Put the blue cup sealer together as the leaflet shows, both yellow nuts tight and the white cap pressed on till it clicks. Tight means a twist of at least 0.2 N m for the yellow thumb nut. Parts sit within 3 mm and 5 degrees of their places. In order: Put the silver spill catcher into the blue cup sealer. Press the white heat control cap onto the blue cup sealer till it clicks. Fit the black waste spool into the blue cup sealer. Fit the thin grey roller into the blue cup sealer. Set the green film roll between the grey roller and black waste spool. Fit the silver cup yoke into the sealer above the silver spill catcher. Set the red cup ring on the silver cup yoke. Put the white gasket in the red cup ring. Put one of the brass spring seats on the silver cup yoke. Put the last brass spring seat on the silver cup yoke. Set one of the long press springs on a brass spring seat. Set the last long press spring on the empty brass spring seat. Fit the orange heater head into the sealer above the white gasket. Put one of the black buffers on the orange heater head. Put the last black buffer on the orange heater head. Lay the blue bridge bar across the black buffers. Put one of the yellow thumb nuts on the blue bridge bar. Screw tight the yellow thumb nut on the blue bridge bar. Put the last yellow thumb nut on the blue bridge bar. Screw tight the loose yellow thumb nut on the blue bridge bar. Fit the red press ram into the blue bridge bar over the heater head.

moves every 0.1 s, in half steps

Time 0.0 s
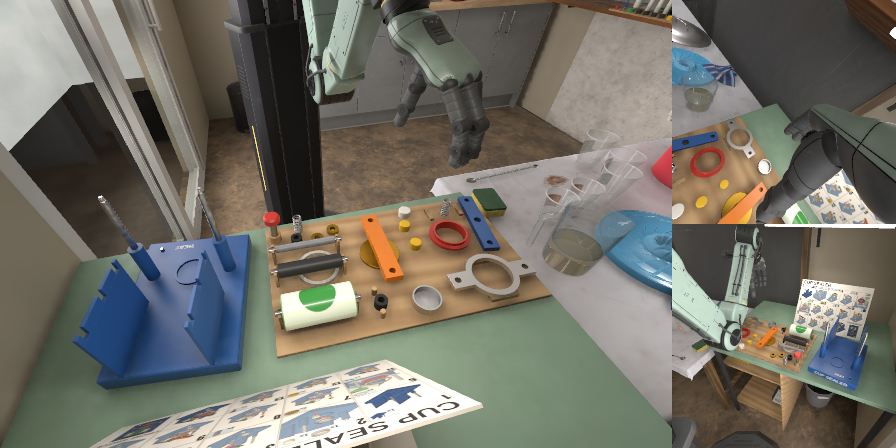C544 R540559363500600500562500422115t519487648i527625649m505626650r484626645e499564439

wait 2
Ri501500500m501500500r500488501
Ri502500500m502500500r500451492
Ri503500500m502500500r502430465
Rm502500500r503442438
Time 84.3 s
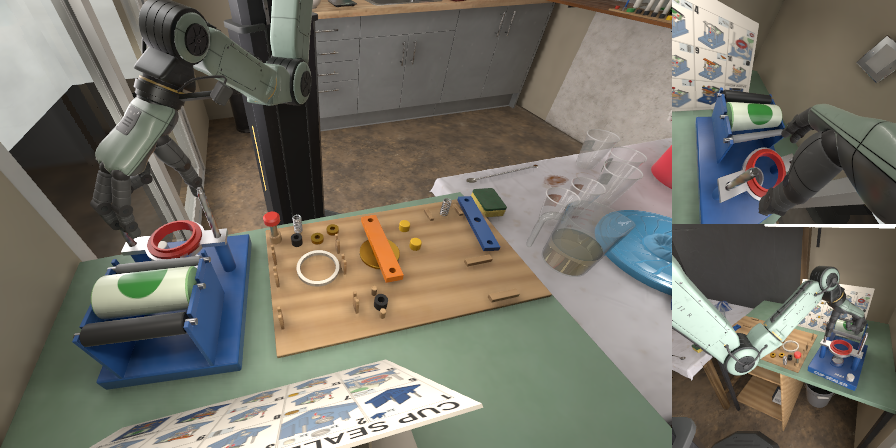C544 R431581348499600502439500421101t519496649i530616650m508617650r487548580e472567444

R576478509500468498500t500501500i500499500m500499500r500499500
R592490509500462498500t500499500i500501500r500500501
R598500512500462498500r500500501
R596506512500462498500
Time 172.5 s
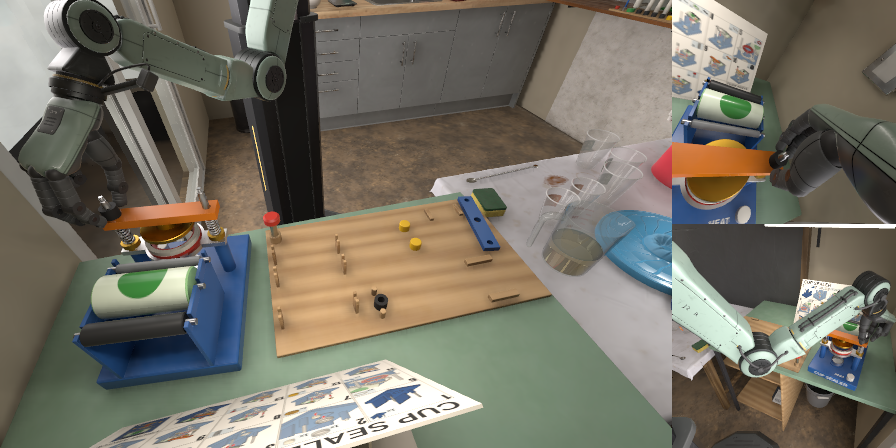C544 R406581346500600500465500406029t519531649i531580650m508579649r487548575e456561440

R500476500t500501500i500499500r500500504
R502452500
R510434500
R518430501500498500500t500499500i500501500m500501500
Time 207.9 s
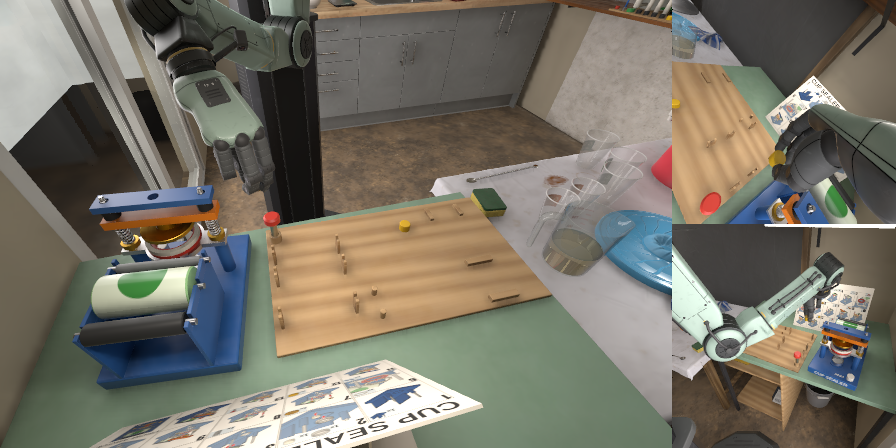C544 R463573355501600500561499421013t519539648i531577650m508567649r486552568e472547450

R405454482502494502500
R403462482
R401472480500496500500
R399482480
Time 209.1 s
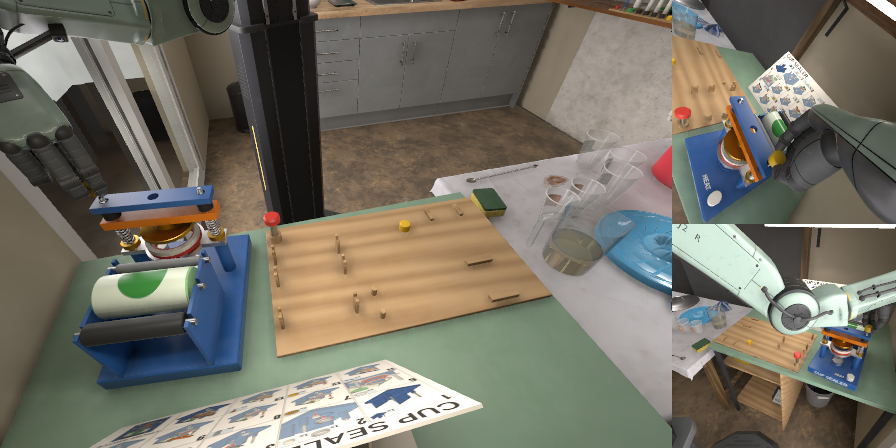C544 R406568345501600500568500426013t519539648i531577650m508567649r486552568e438524427

Rt502510497m501500500
Rt502508498i499490497m500501500
hold
hold
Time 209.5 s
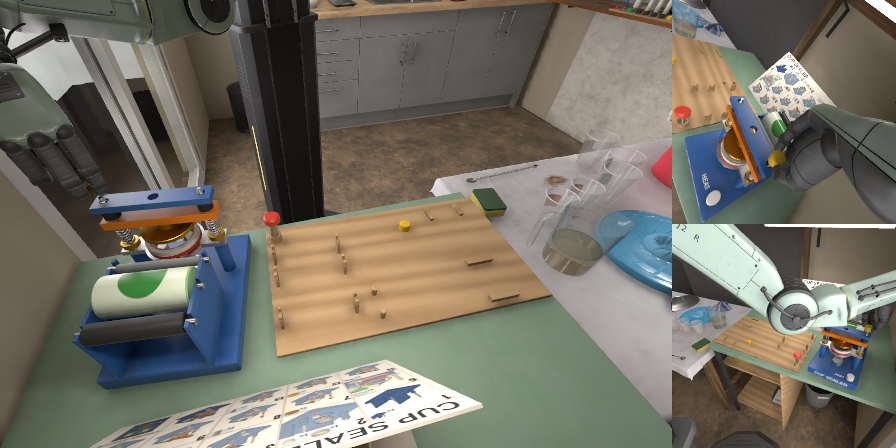C544 R406568345500600500568500427014t519539648i531577650m508567649r486552568e438524427

R498508498
R498516498
R500514500
R500512500
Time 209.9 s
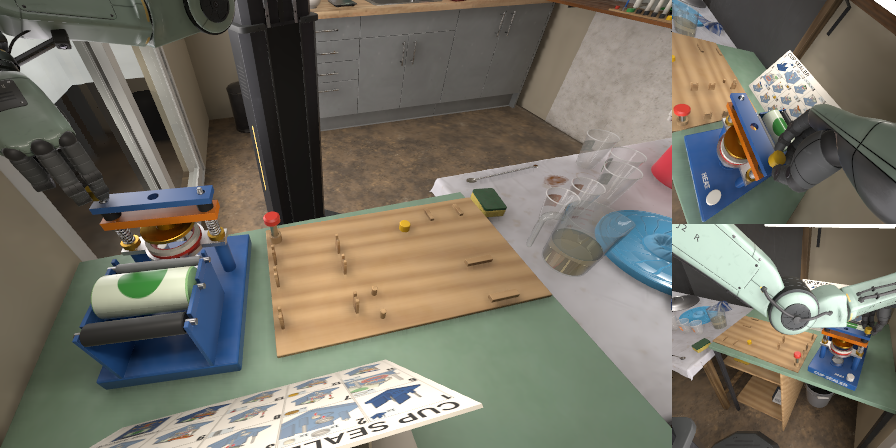C544 R406570344500600500568500427014t519539648i532577650m508567649r486552568e438524427

R500510500
R500510500
R500506500
Rt502510497m500497499
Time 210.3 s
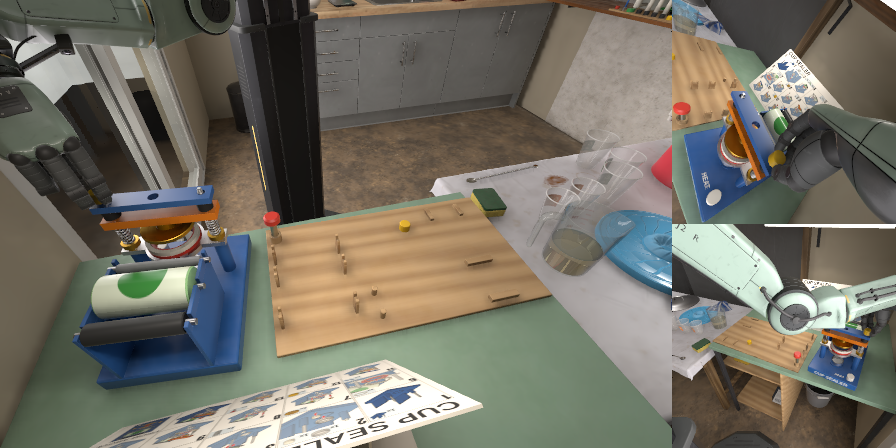C544 R406572344500600500568500427014t519539648i532576650m508568649r486552568e438524428

Rt502511497i498490497
Rt502513496i497488496m500496498
Ri498489497m500498499
R504502504t502512497i498490498m500499500
R508502506500504500500t502511497
R508502506500524500500t503510497m501500500
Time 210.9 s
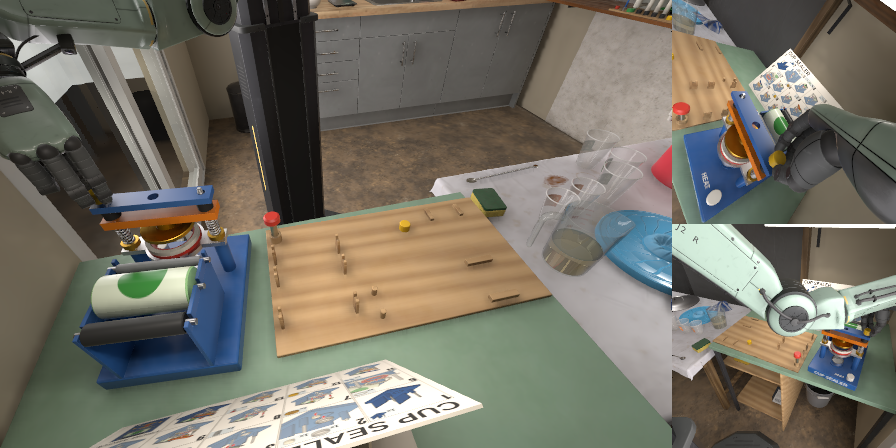C544 R406572345500600499567500426013t518539648i531576650m508566648r486552568e439525428

R508504504502544500500t504509498i498491497
R508504504502562500500t504507498i499493497m500501500
R508504504500574500500t504506499i499494498
R508504504500576500500t505507498
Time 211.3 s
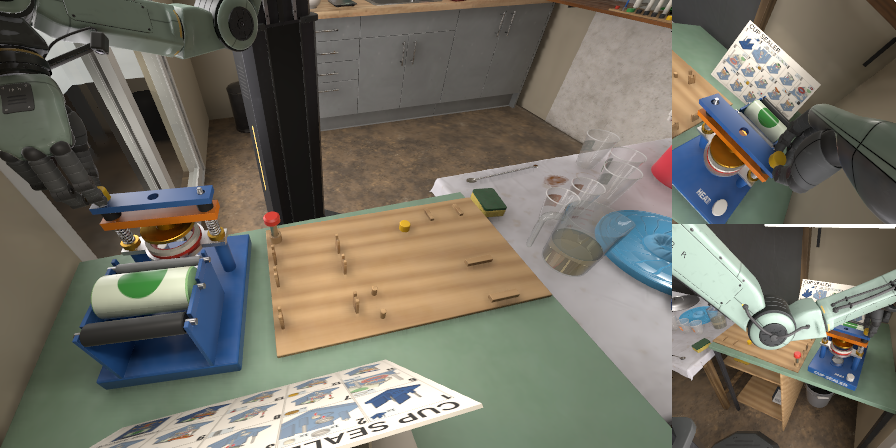C544 R406572345500600500528500404014t518538648i531576650m508566648r486552568e447535437

R508502502500574500500t505510498i498492498
R508504500500572500500t506511498m500499500
R508502498498570500500i498491498
R508502498500568502500t506511497i499492498
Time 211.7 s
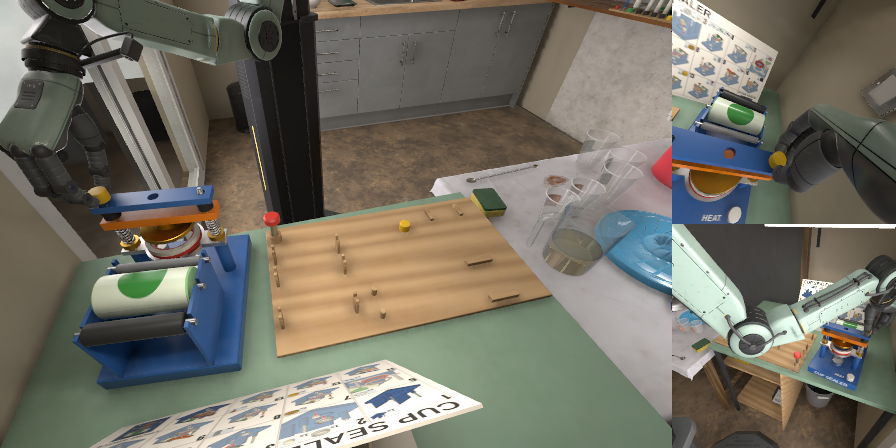C544 R406572346500600500473500404014t517538649i530575650m507566648r486552568e457541443

R506504496500568502500t506510497i499493498
R506504494500568500500t506509498i499494498m500501500
R506502494500568500500t506508499m501502501
R506502494500568502500t507509498
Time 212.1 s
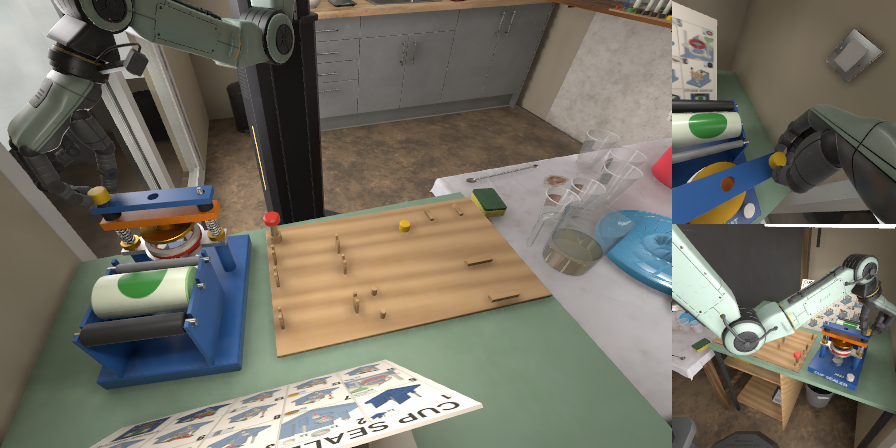C544 R407572346500600500434500425014t517537648i531575650m507566648r486552568e464543442

R506502492500568502500t507510498
R504502492500570500500t506509498i499495499
R504502492500574500500m500499500
R502502490500576502500
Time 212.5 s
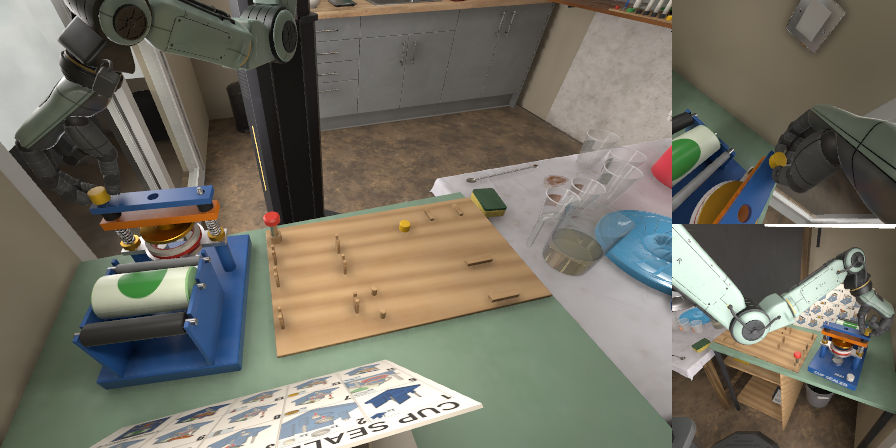C544 R407572347501600500405500470015t518537649i530575650m508568649r486552568e466540434

R500502490500578502500t506508498
R500502490500580500500i500497499
R500502490502574500500t506508498m500500499
R498500490502562502500r500500501
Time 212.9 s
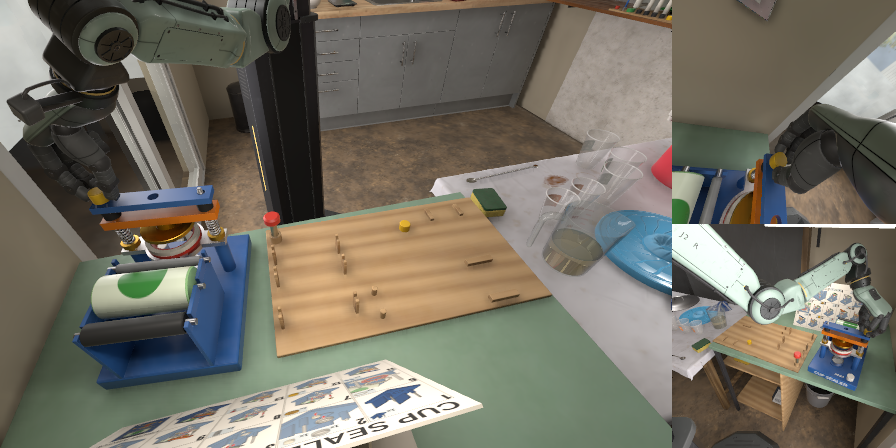C544 R408573347500600500406500534015t517537648i530575650m508568649r486552568e465530420

R496500490500540500500t503503500i500498500m500499500
R494500492500512500500t500499500i499500500m500499500r500500499
R494498494500486500500m500499500r500500499
R496498494500468500500t500499500i500501500m500500499
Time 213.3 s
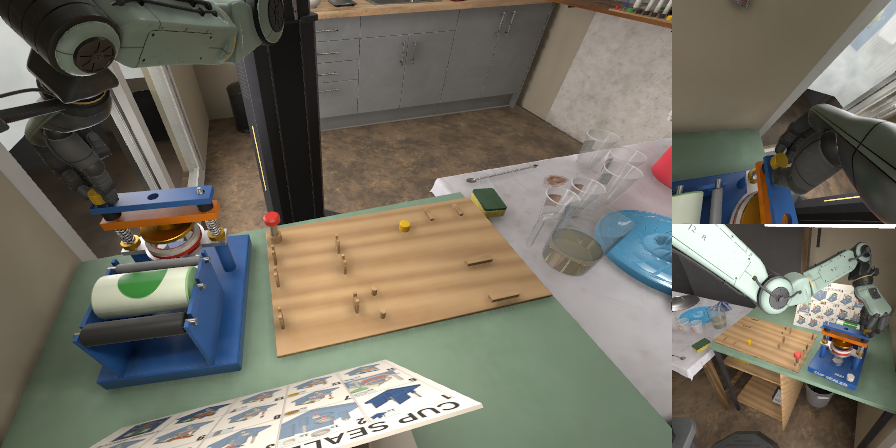C544 R408573346500600500411500546019t517534649i530575650m508569650r486552567e464527417

R498500494500448500500t501500500i500502500m500501500
R500500494498430500500t501499500i500502500m500501500
R500500498498422500500t501496500i500505500m500505500r500499501
R500500500498422502500t502496500m501509500r500498506
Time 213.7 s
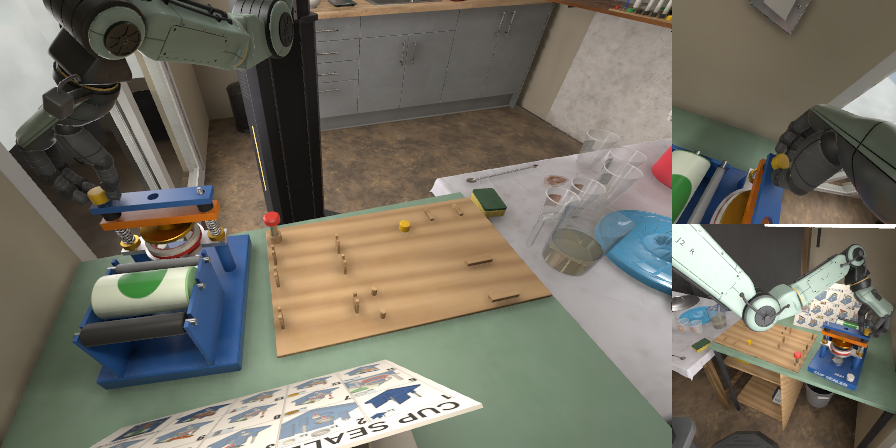C544 R407573346500600500400500498024t517532649i530577650m508572650r487551568e466536428

R500500500500424500500t502498500i501502500m501510500
R500500500500426500500t502501500m500505500r500499507
R500500500498430500500t501503500r500499506
R500502502498432500500m500499500r500499505
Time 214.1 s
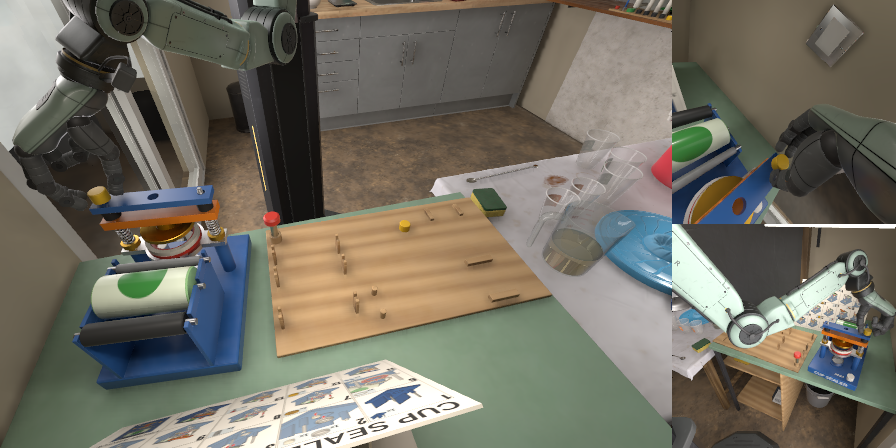C544 R407572345499600501417500444030t519531649i531580650m508581650r487549576e465542439

R500502502498434498500m500499500r500499503
R500500502500434498500r500500502
R500502500500432498500
R500502500500432498500
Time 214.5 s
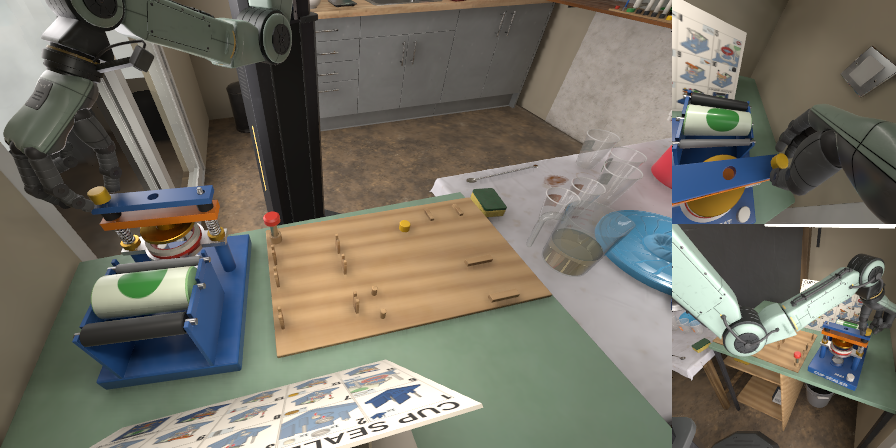C544 R407572345499600501456500410028t519532649i531580650m508580650r487549580e461542443

R500500502500432498500
R500500502500432498500
R500502500500430496500
R500500500500426496500
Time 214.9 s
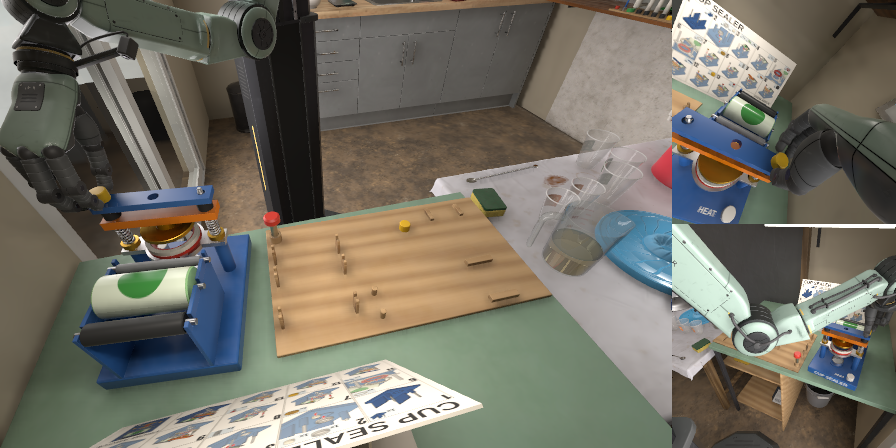C544 R407573345499600500508500400028t519533649i531580650m508580650r487549580e452538440

R498500500500424498500t500503500i500497500m500497500
R500500500502422498500t500506500i500495500m500495500
R500500502502420498500i500495500m500495500
R502498502502430498500t500500499i500495500m500495500
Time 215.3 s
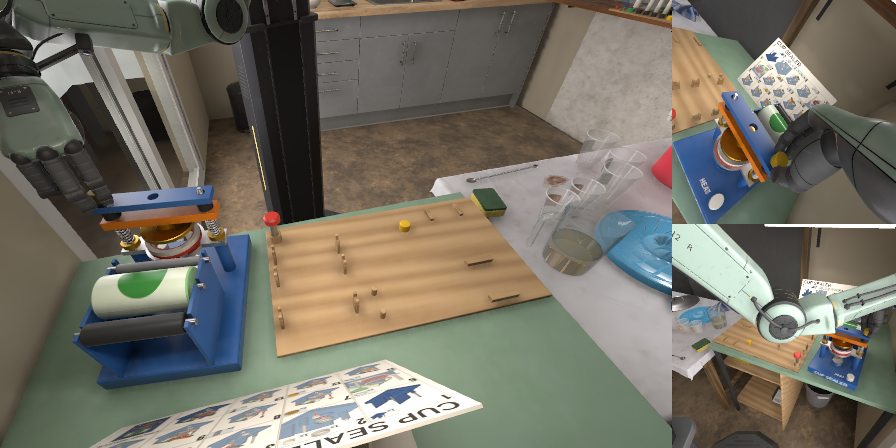C544 R407573345498600499563501422021t520536649i531576650m508575650r487549580e441528430

R502498502502446496500t500504498i499498499m500499499r500500499
R502498500502488498500t500509497i499496498m500499498r500500497
R500498502502532498500t501514497i499495498m500497498r500500496
R502498502500560500500t501512497
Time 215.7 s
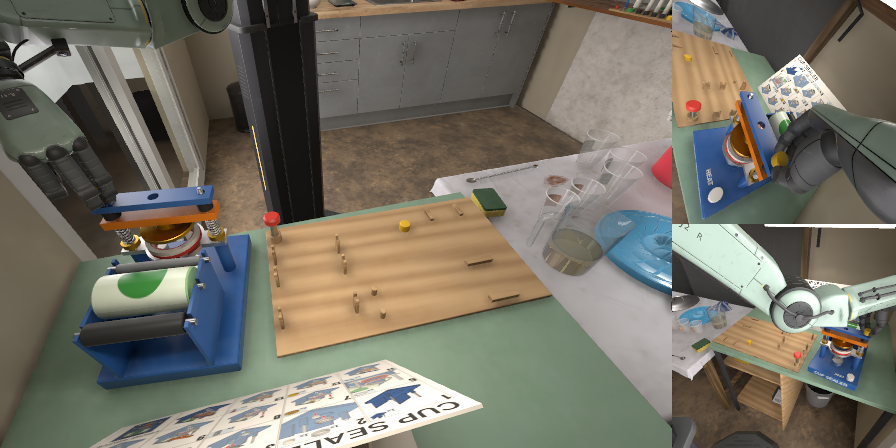C544 R407573345500600500571500429017t519538648i531575650m508573648r487549577e438524428

R502498500500576500500r500500497
R502498498500580500500i499493498r500500497
R502498498498578500500r500500497
R502498498498576502500i499494498r500501497
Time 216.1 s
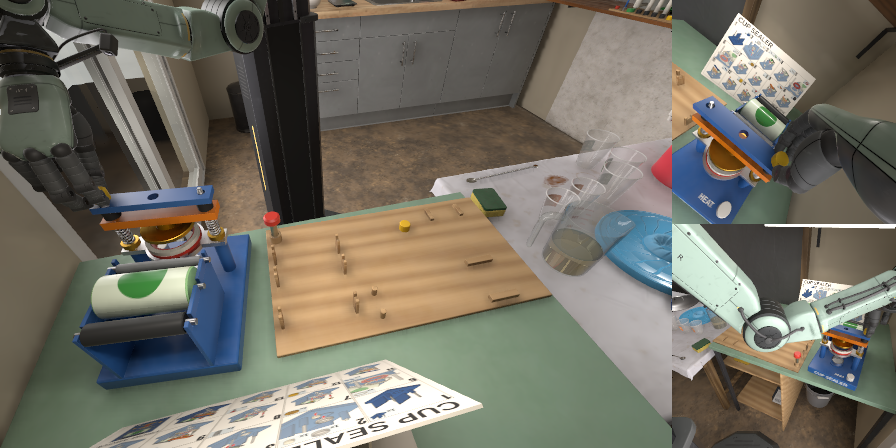C544 R407573346500600500519500402017t519538648i531574650m508573648r487549573e449536438

R502498498500572502500
R502498498500570500500t503512497r500501497
R500498496500568500500
R500498496500568502500r500501497
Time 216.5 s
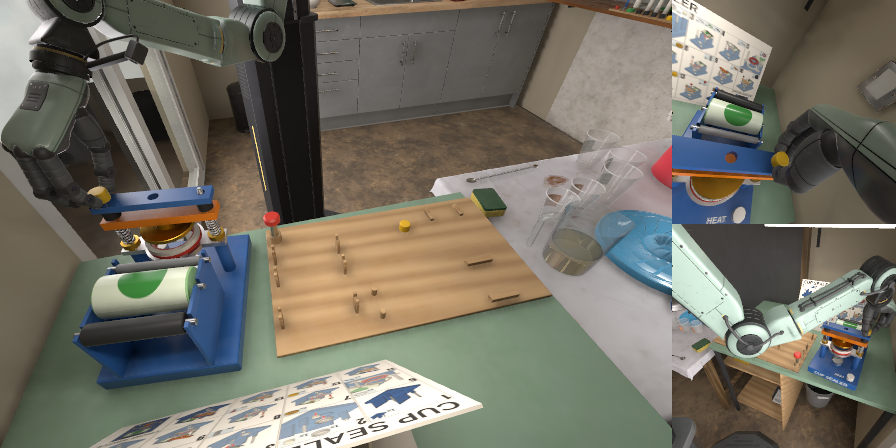C544 R407573346501600500466501406017t518537648i531574649m508573648r487550570e459542443

R500498496500568502500
R500498496500568502500
R500498496500568502500
R500498496500568502500
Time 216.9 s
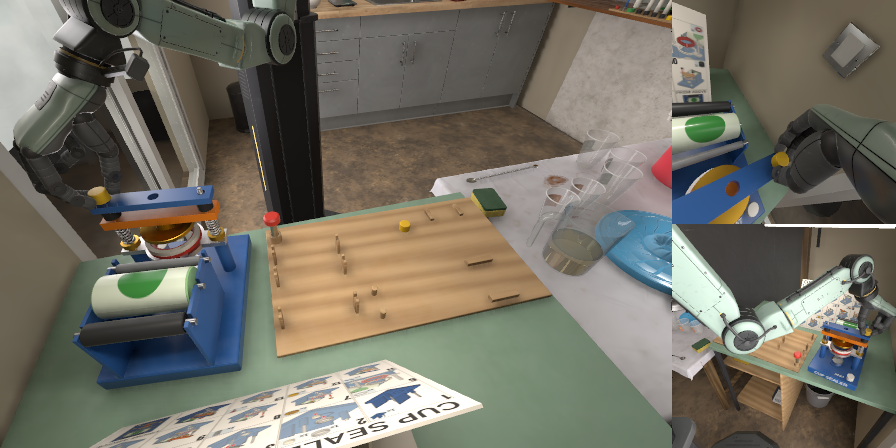C544 R408573346500600500424500435017t518537648i531574649m508573648r487551568e465543442

R498496496502570502500
R498496496502574502500
R498498496500576502500
R498496496500578500500t505512497i499496499r500501499
